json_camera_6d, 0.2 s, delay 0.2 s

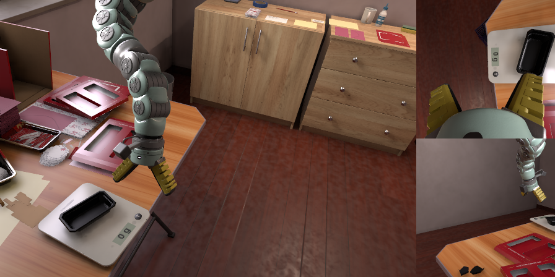R -148 111 678, -14 96 23, -95 -20 24, 87. Camera 1403, 9 -77 -63
{"arm": {"position": [-0.148, 0.111, 0.678], "rotation": [-0.278, 0.179, -0.944, -0.950, -0.199, 0.242], "gripper": 0.087}}

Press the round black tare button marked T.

{"done": true}
